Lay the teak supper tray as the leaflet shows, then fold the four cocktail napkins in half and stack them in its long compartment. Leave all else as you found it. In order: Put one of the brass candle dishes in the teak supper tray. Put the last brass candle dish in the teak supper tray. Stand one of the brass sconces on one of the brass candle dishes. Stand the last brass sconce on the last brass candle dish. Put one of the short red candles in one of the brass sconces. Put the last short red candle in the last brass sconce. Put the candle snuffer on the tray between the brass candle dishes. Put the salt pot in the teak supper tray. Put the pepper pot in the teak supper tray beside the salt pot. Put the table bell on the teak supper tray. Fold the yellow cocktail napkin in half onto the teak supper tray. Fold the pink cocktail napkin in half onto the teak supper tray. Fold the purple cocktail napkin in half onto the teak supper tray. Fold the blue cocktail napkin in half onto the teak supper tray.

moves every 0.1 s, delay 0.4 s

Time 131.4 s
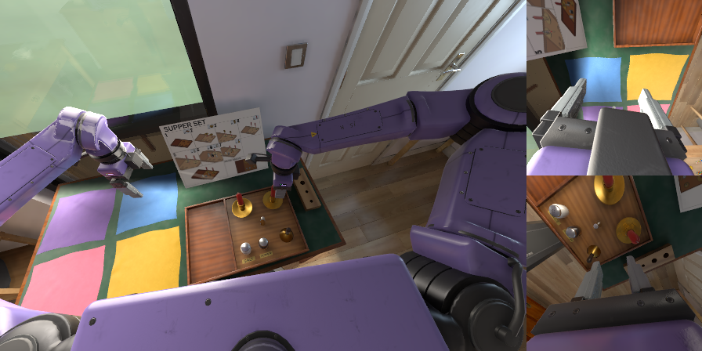C558 R511630319500600500504500600043e589546308 L402622322500600500505500400094e365575247 E492558

B493501416
B493501414
L501500500 B492501412
B492501411
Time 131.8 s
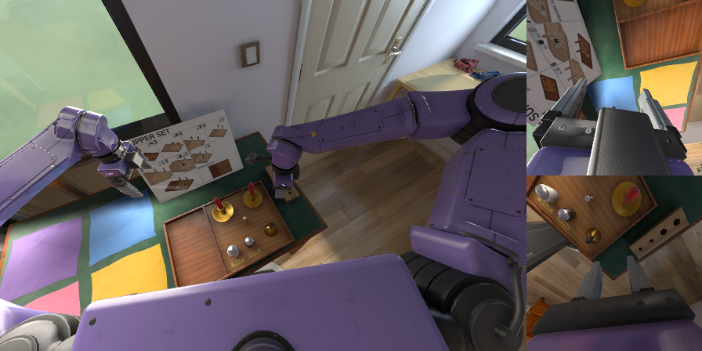C558 R511630319500600500504500600043e589546308 L402622322500600500505500400094e365575248 E492558

B492501410
B493501409
B493501409
B493501410
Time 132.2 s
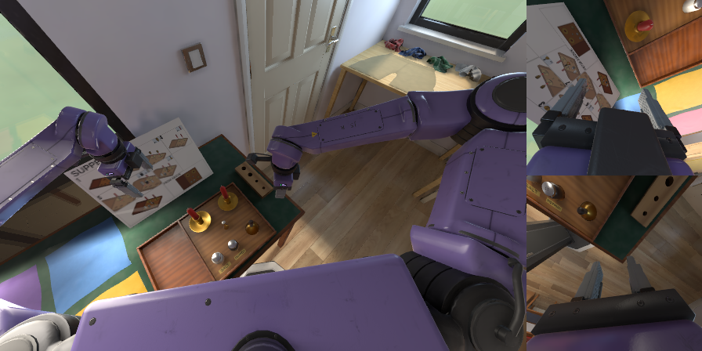C558 R511630319500600500504500600043e589546308 L402622322500600500505500400094e365575247 E492558

B492501412
B492501414
B493501417
B494501420
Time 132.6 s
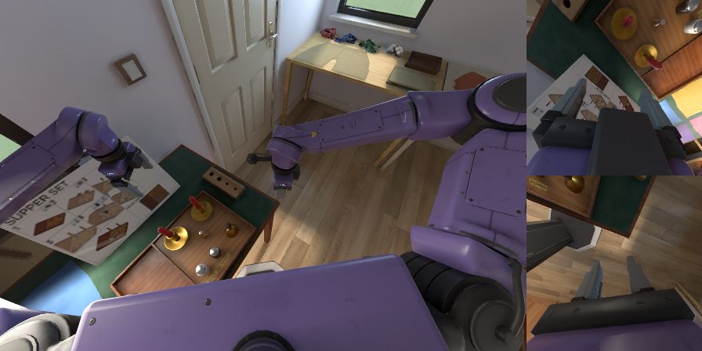C558 R511630320500600500504500600043e588546308 L402622322500600500505500400094e365575248 E492558

B494501423
B494501426
B494501431
B495501437
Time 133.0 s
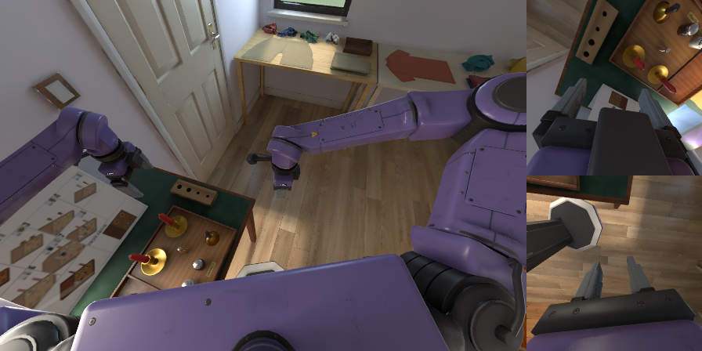C558 R511630320500600500504500600043e588546309 L402622322500600500505500400094e365575248 E492558

B495501442
R499500500 L499500499 B496501447
B496501453
B497501460
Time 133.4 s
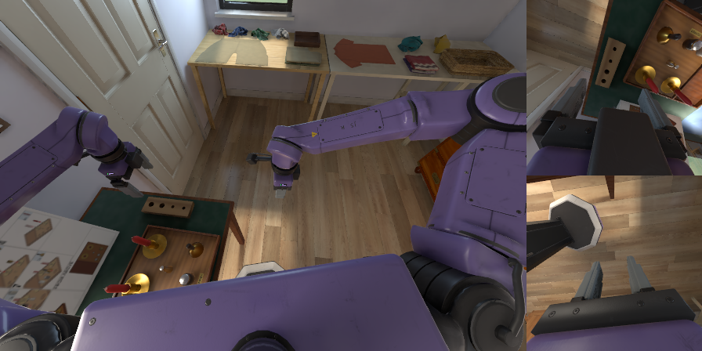C558 R511630319500600500504500600043e589546308 L402622322500600500505500400094e365575248 E492558

B497501467
L499500499 B498501473
B499501480
R499500500 B499501487
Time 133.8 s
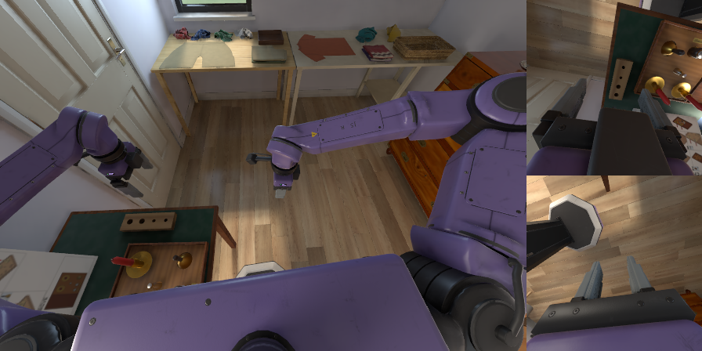C558 R511630320500600500504500600043e588546308 L402622322500600500505500400094e365575248 E492558

L498500500
B494501498
B484501500
B471501502
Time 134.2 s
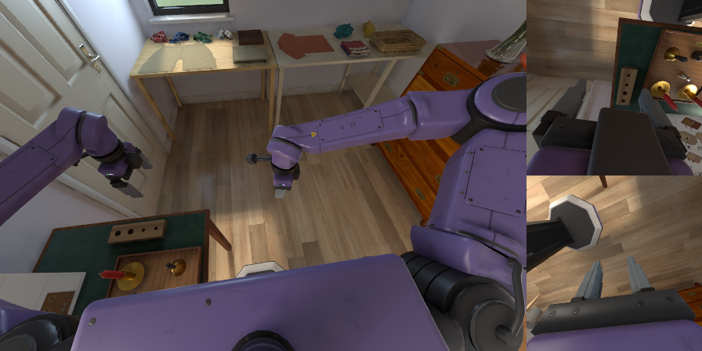C558 R511630320500600500504500600043e588546309 L402622322500600500505500400094e365575248 E492558

B458500508
B448499510
L500498495 B439499509
B434499507
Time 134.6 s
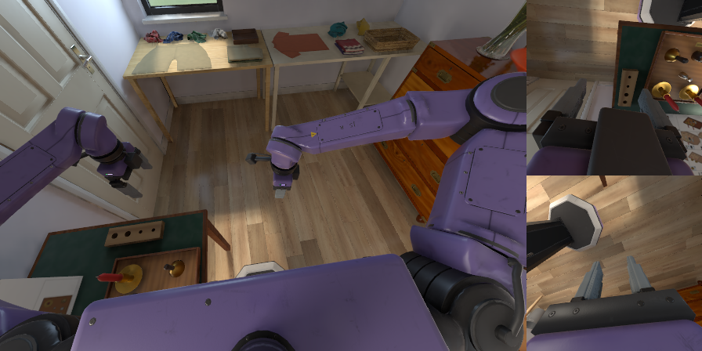C558 R511631319501600500504500600043e589545307 L402622322500600499505499400094e365575246 E492558

B431499506
B432499505
B435499505
B441499504
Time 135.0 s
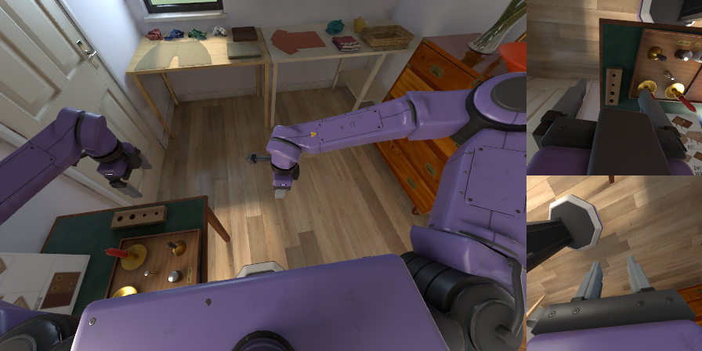C558 R511630320500600500504500600043e588546309 L402622322500600500505500400094e365575247 E492558

R499500501 B450498503
B460499502
B473499500
B486499499
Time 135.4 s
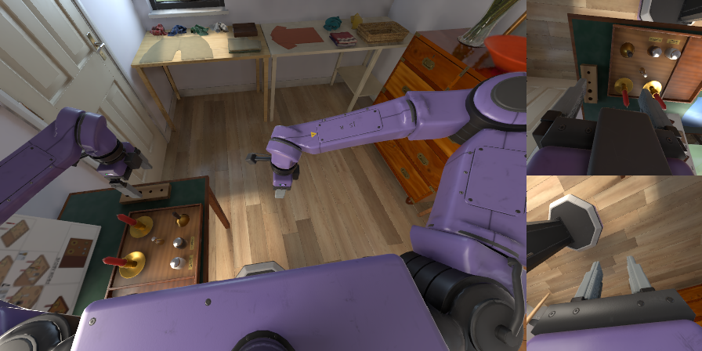C558 R510630320500600500504500600043e588546309 L402621322500600500505500400094e364575248 E492558

B496499502
B499499508
B499499517
B498499527
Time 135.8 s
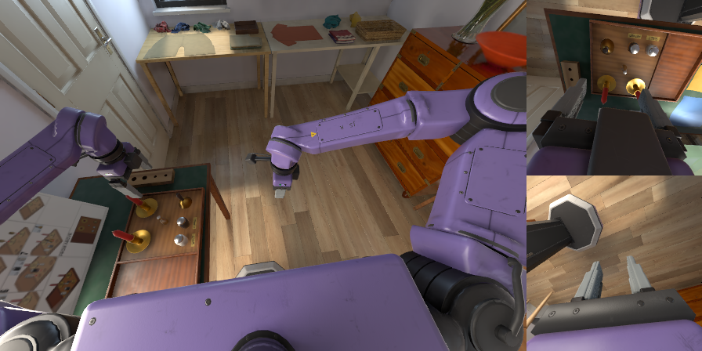C557 R510630320500600501504499600043e588546310 L402621322500600500505500400094e365575248 E492558

R499499497500499500500 L499499497 B497499536
B496499545
R499500500 L499500499 B496498553
B495498560
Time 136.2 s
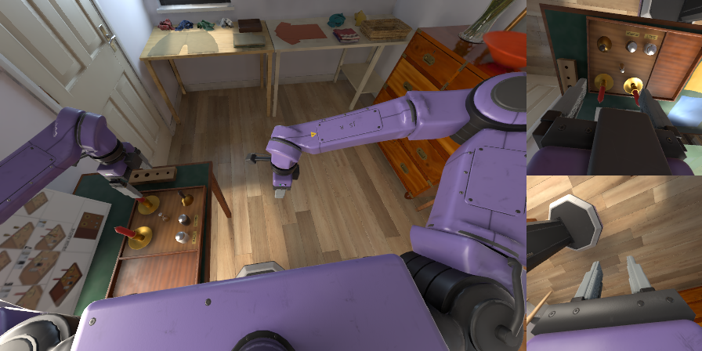C558 R510630319500600500504500600043e588545308 L402622322500600499505499400094e364575246 E492558

B494498566
B494498572
R499499498 L499499498 B494498577
L499500499500499500500 B493498581
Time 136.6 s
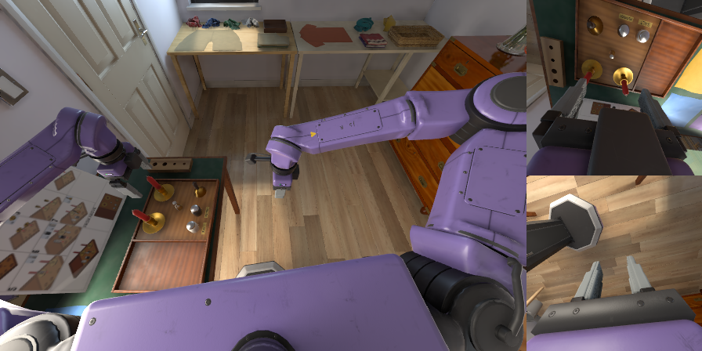C558 R510630320500600500503500600043e588546309 L401621322500600500505500400094e365575247 E492558

B493498584
R500500500 L500500499 B493498585
B493498587
B493498587
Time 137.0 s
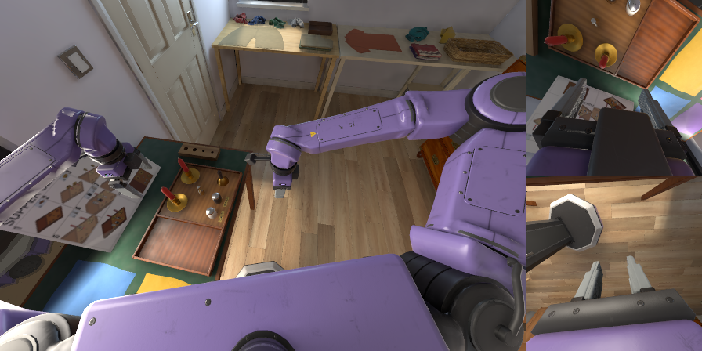C558 R510630320500600500503500600043e588546309 L401622322500600500505500400094e365575247 E492558

B493498586
B493498584
B494498582
B495498578
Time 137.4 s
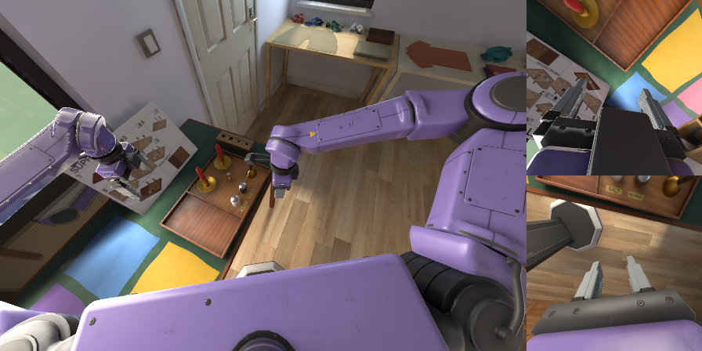C558 R510630319500600500503500600043e588546309 L401622322500600500506500400094e365575246 E492558

B495498573
B495498568
B495498562
B496498555
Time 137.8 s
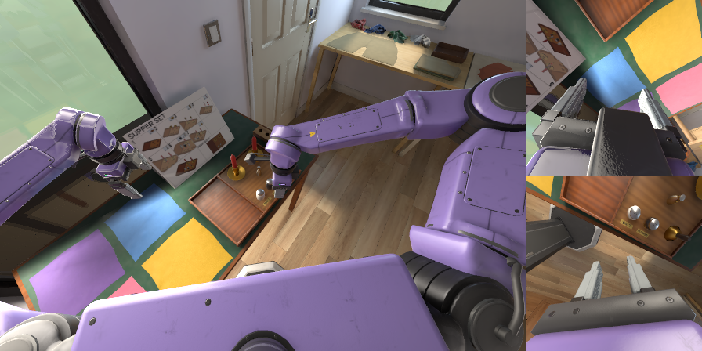C558 R510630320500600500503500600043e588546309 L401622322500600500506500400094e365575247 E492558

B497498547
R501500500 L501500501 B498498539
L502500502 B498498531
B499498522
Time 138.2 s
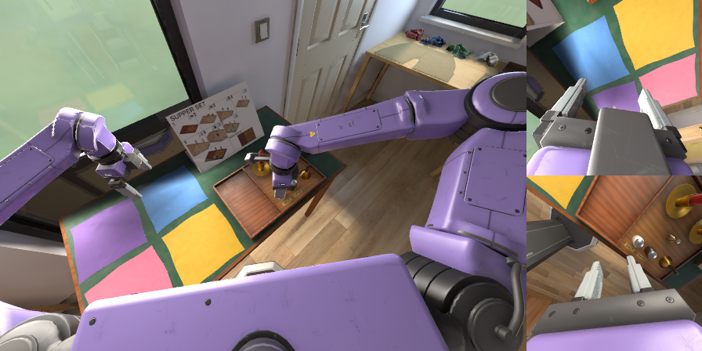C558 R510630320500600500503500600043e588546309 L401622322500600500506500400094e365575247 E492558

R501500500 B500498512
R502500500 L501499501500501500500
hold
L501500501
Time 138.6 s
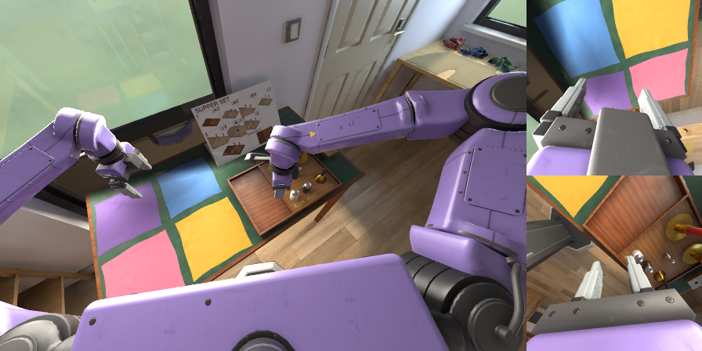C558 R510630320500600500503500600043e588546309 L401622322500600500506500400094e365575247 E492558

hold
hold
B500500500
R500504500e500504500 L500504500e500504500
